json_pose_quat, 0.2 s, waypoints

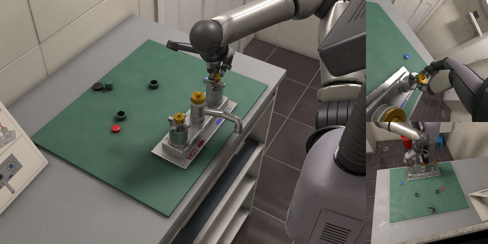R 381 -279 124, 0 0 -100, -14 -99 0, 22, tips 13 22 104, 20 57 105, 6 56 105, -9 36 47. Camera 148 544 815, 26 -66 -71, -93 -37 1
{"arm": {"position": [0.381, -0.279, 0.124], "rotation": [0.000, -0.998, 0.068, 0.000], "gripper": 0.022, "thumb": [0.013, 0.022, 0.104], "index": [0.020, 0.057, 0.105], "middle": [0.006, 0.056, 0.105], "ring": [-0.009, 0.036, 0.047]}}

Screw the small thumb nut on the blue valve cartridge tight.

{"arm": {"rotation": [0.001, -0.966, -0.257, 0.001], "gripper": 0.035, "thumb": [0.013, 0.015, 0.104], "index": [0.020, 0.063, 0.105], "middle": [0.006, 0.062, 0.105], "ring": [-0.009, 0.035, 0.051]}}
